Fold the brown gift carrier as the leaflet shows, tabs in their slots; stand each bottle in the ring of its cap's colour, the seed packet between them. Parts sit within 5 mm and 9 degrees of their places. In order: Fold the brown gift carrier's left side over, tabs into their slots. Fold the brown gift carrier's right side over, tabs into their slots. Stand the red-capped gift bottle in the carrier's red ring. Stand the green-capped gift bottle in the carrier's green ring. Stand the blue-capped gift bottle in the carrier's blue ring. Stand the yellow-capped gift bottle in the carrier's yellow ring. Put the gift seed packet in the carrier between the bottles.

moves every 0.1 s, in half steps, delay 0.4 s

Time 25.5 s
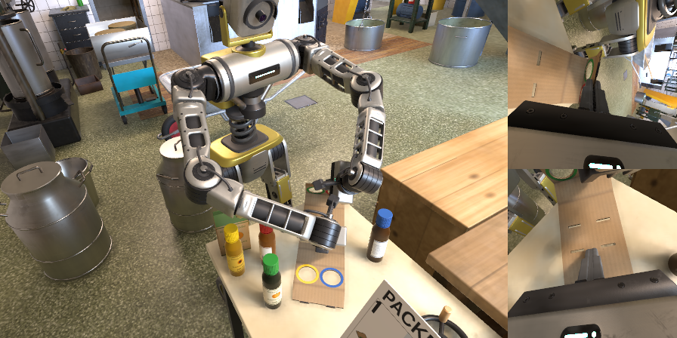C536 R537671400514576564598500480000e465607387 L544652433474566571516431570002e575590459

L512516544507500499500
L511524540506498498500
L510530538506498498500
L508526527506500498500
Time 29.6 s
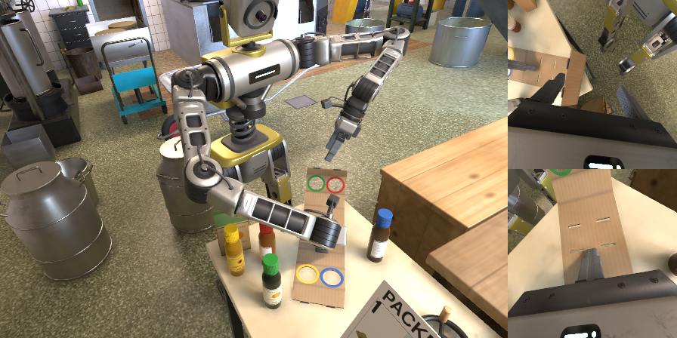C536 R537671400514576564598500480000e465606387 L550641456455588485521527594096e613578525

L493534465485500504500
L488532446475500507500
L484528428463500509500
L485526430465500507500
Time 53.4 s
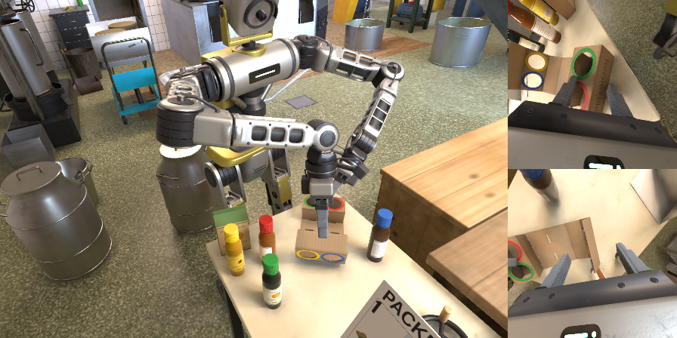C536 R532637376505597476478478405085e459567382 L544665427441565452516568572056e609600511

R495506481522500498505
R490510459544500491510
R489512450550500489500
R490512455545500490500
R493518465535500490500
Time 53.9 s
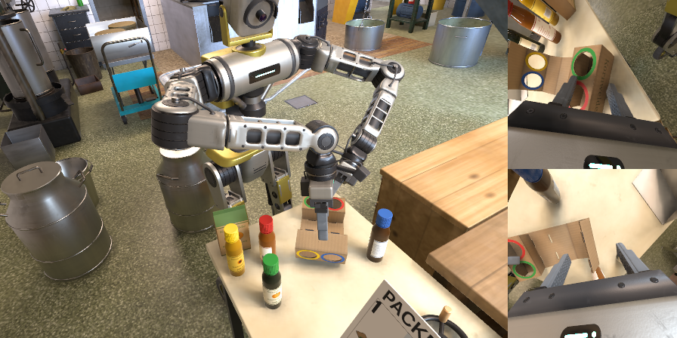C536 R532637376506598480479481404088e458568381 L544665427441565452516568572056e609600511

R493528472527500492500
R494540477523500494500
R497544480522500495500
R498540491518500496500
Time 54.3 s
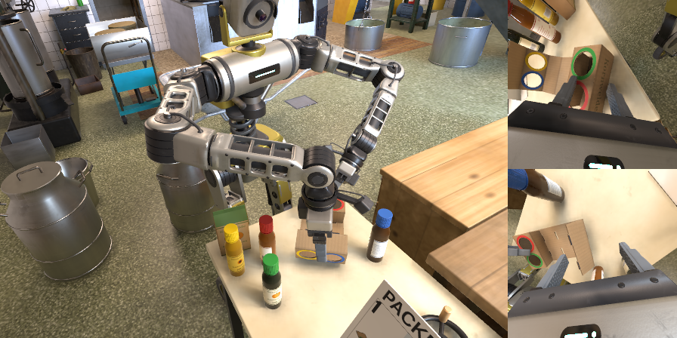C536 R530639366514598515478518404095e455577381 L544665427441565452516568572056e609600511

R502532506515500496500
R506530521515500496500
R508532532519500495500
R510528548529500495500
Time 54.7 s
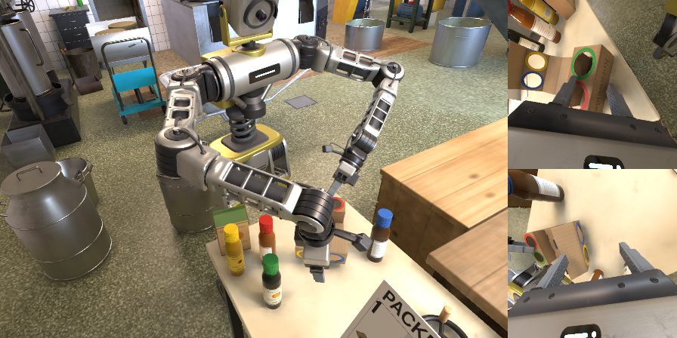C536 R528648361518593532479536409095e459585381 L544665427441565452516568572056e609600511

R513526558538500493500
R516526562535500493500
R514526560528500493497
R511522553516500495500
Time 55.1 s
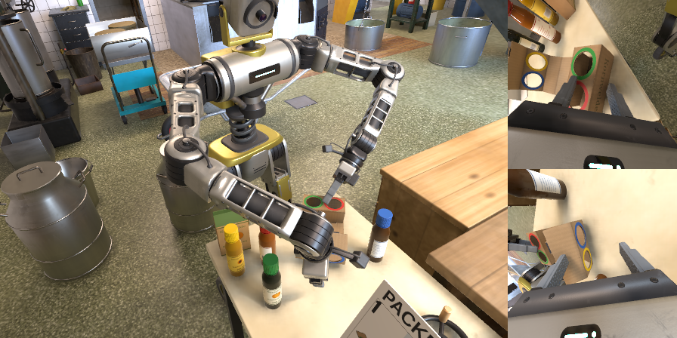C536 R530654367521586546481549415095e461591382 L544665427441565452516568572056e609600511

R510516545506500498497
R509508537497500500500
R506504533488500504497e484484492
R507504528475500507500e480470491
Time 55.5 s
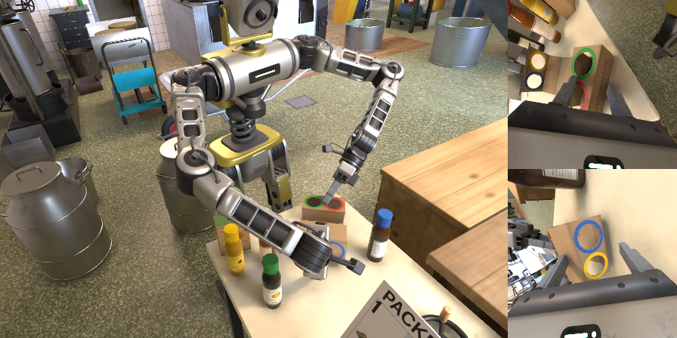C536 R533659380525572565484569430092e462599384 L544665427441565452516568572056e609600511

R507508525463500509497e484464490
R506512523455500510500
R505514522450500511497
R505516519449500513500
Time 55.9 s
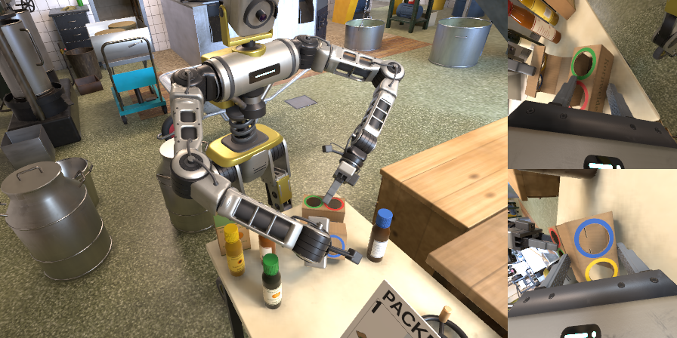C536 R535661389524575561483565426086e458596383 L544665427441565452516568572056e609600511

R503520520449500513497
R505520522449500513500
R506520526452500513497
R505516519468498508500 L498506501
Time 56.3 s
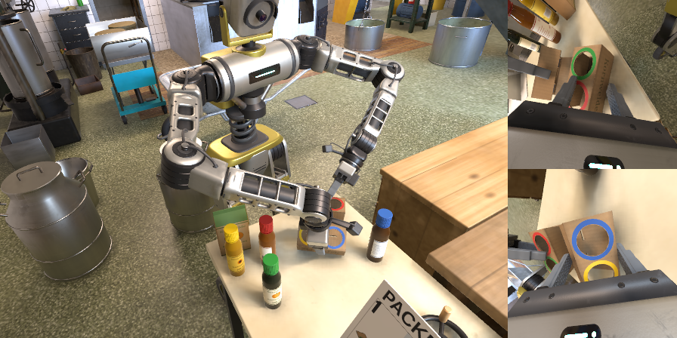C536 R536664393517594530479534408081e460587381 L544665427441565452516568572056e609600511

R503510510487498503497
R500508497507500499500
R497508490522500495497
R497508490523500494497
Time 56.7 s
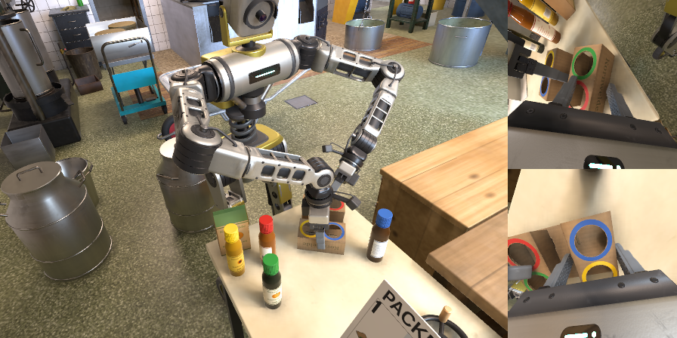C536 R537667398509599493478495403077e471581383 L544665427441565452516568572056e609600511

R498508491518500496497
R499504496510500500497
R500502500506500501497
R500502500503502500497
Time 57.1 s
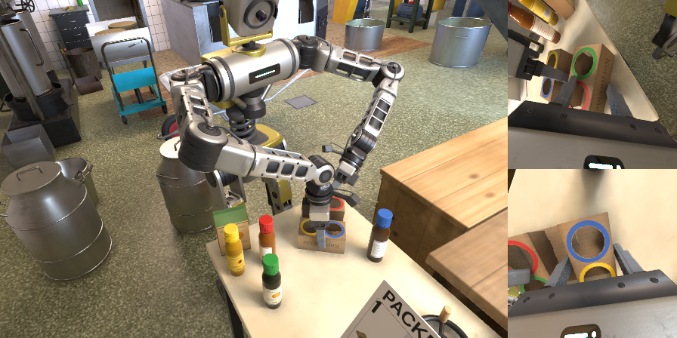C536 R537668396511599498478501402073e467583382 L544665427441565452516567572056e609600511

R500502500502502499497
R501502502502500499497
R500502503501500502497
R500502503501500502497
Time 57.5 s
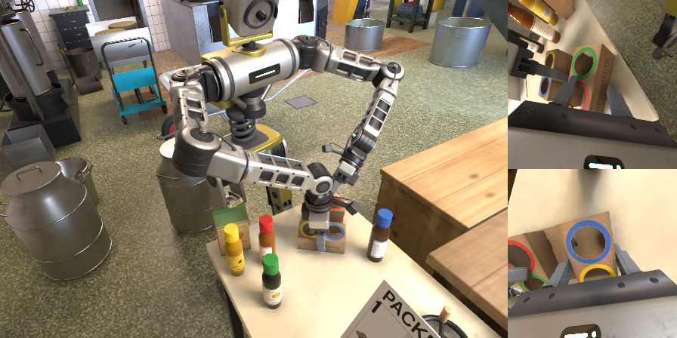C536 R536669396512599504478507403069e466584382 L544665427441565452516567572056e609600511

R500502503503500500497
R501502504503500500497
R501502504502500499497
R501502504502500499497
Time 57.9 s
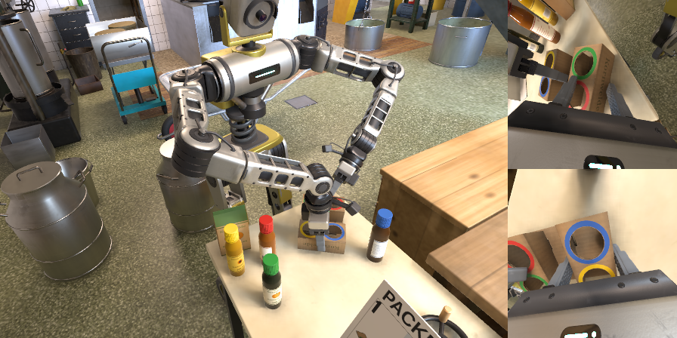C536 R536669395512599504478506403066e466584382 L544665427441565452516567572056e609600511

R501502504503500500497
R501502504503500500497
R501502504503500500497
R501500504503500500497
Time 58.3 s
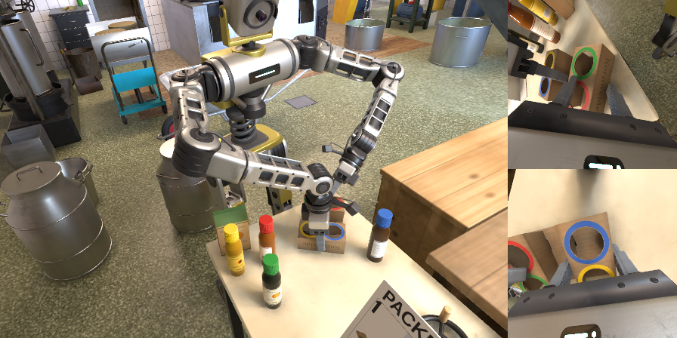C536 R536669395512599504478506403065e466584382 L544665427441565452516567572056e609600511

R501500504503500500497
R501502504503500500497
R501504507496500501497
R501506507488500504497
R501508507487498506497
R501508507490498503500
R501508507494498502500
hold
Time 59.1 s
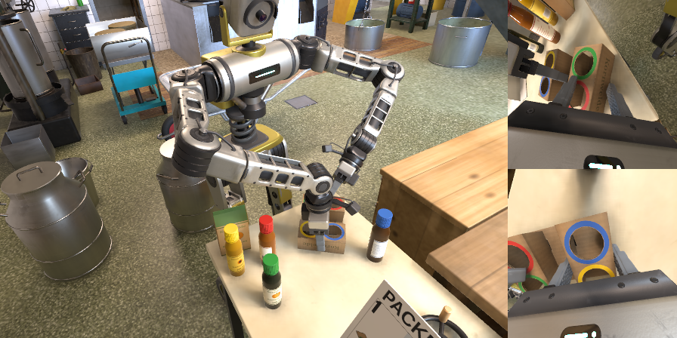C536 R536669395511599500478502402065e467583382 L544665427441565452516567572056e609600511

R501506507
hold
hold
R501506507500500500515 L502480509
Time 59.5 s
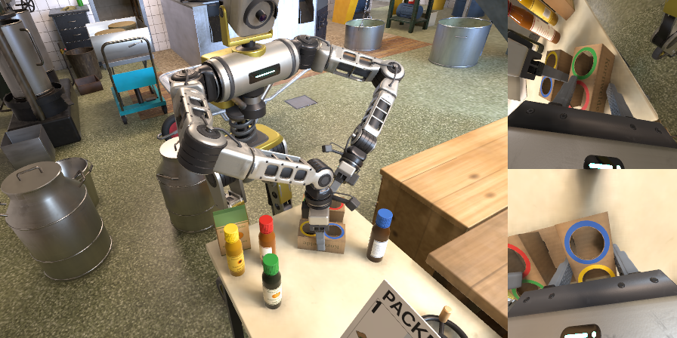C536 R536670395509599493479495402065e469582383 L544665427441565452516567572056e609600511

R501500507 L506454518503498500500
R500472500e499476498 L519440511502488506500
R499438493 L528438500504474512504
R492426486498506497500 L542430492508456519500
R482426481497514492496 L556420486510442525500
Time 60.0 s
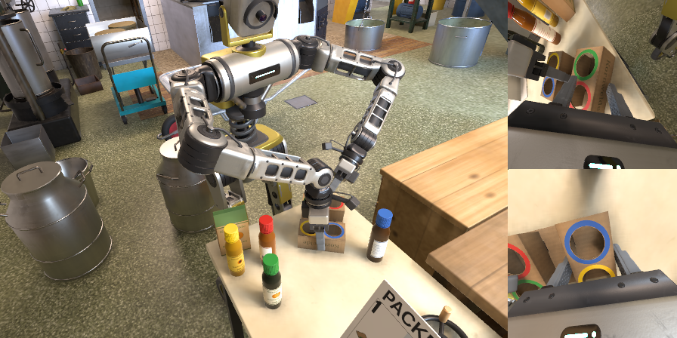C536 R536670397510599493479496402080e469583383 L544660429442566452516567573056e610597513

R464424465490526485500 L563416483510436528500
R449422449486540476493 L564416485510434528505
R439418439484548470500 L561416490512432528500
R433414435484550470497 L562416497511432530500
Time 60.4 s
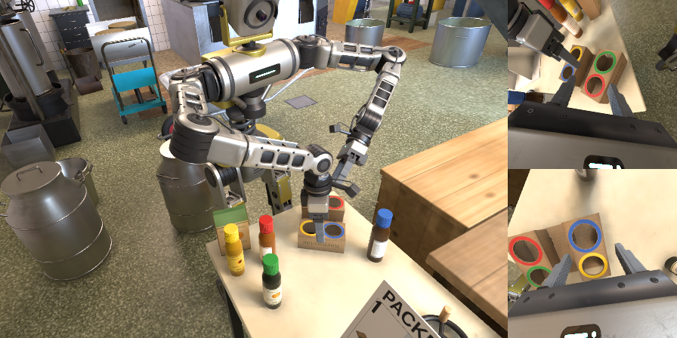C536 R534655394512599491474495404078e463574382 L554644428450561438483563576060e612589523

R435414437484550470500e389484521 L561418506510432528500e499480537
R437420440485548471500e402492527 L557418514511434530500
R447434450487540477500e426496526 L551418523511434530500
R460452463489530483500 L549420533511432530500
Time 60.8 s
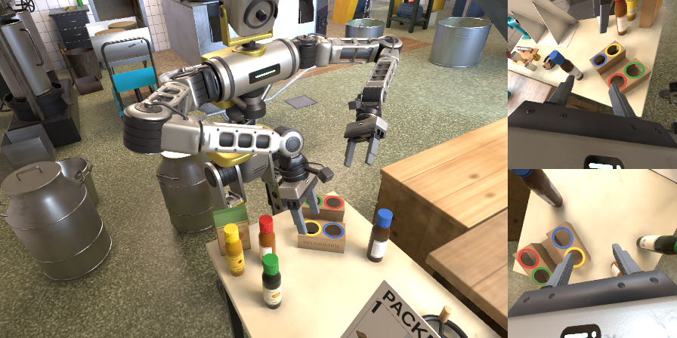C536 R521636381527592473442493419068e438567382 L568625426473558423436549559065e612585534

R478474479493516491500 L547420540510432528500
R493490491498506497497 L543422548510434528500
L539422553512434528500
L538424551512436528500
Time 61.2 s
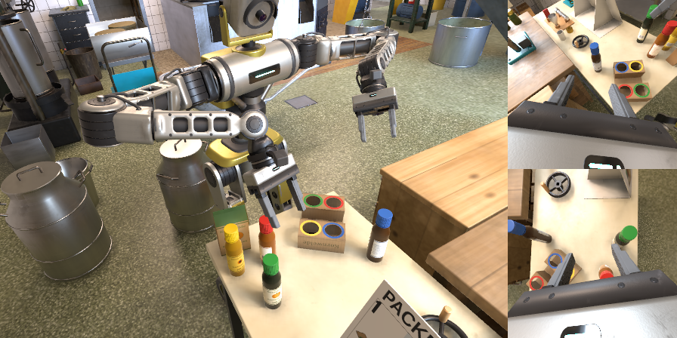C536 R510622370532583455419499441068e421566388 L579607431501561421406527520065e611579539

L530436545509446524500e497458490
L521452537508458519500
L513472520506476511500
L505490506504490505500
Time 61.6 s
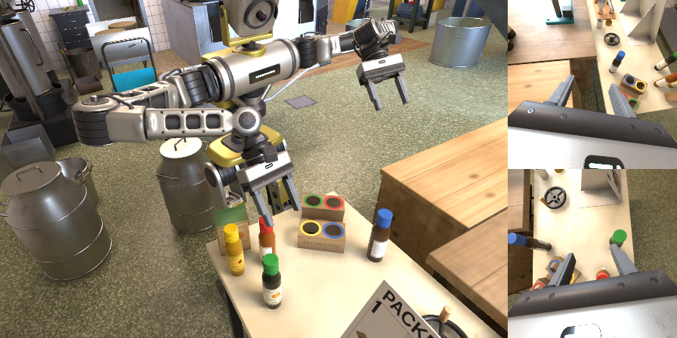C536 R509620369532582453418500443065e420567388 L589589443524569432404507473065e611572539

hold
hold
hold
B496500500
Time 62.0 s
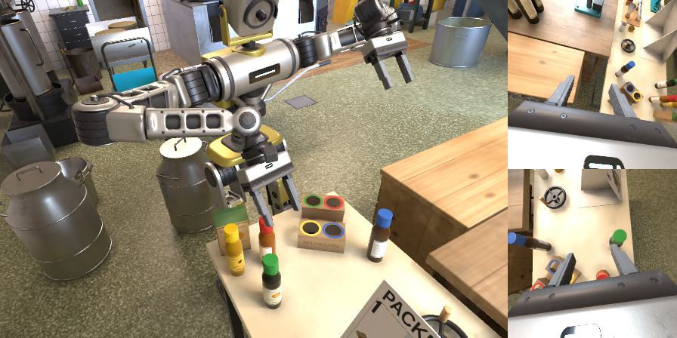C536 R509620369532582453418500443065e420566388 L592582448531574441412499453065e610567538

B483500500
B468500500
B458500500
B459500499
R500500500 B471500499
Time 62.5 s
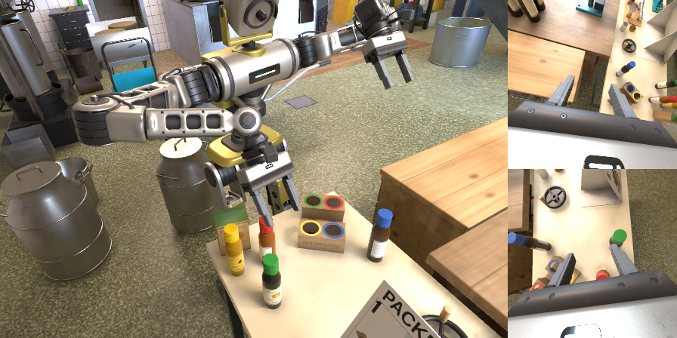C536 R508621370532582453418500443065e418566390 L591582448531575441412499453065e609566540

B488500500
hold
hold
hold
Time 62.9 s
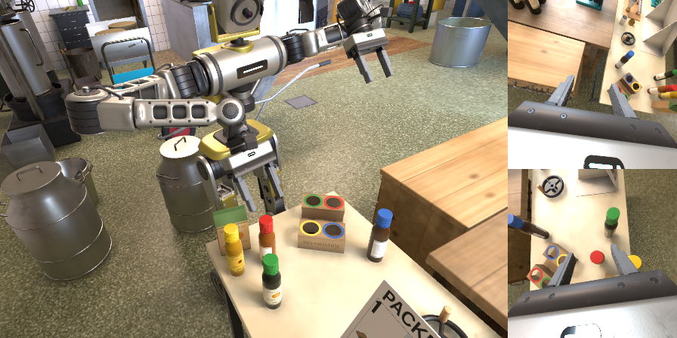C536 R497620384532582453418500443065e408566404 L580582463531574441412500453065e599566553

hold
hold
hold
R500520500
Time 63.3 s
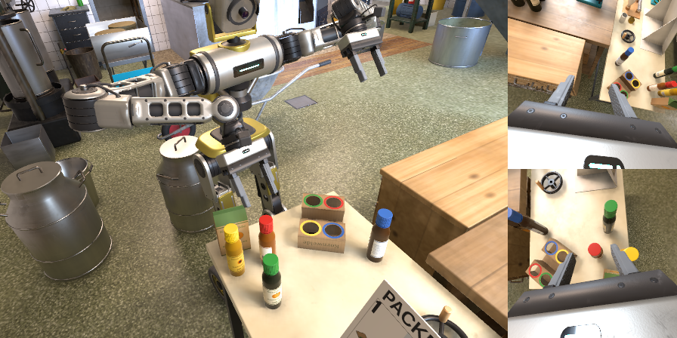C536 R497620384532582453418500443065e408566404 L580582463531574441412500453065e598567553

R500540503
R500544503
R498538501
R500524500
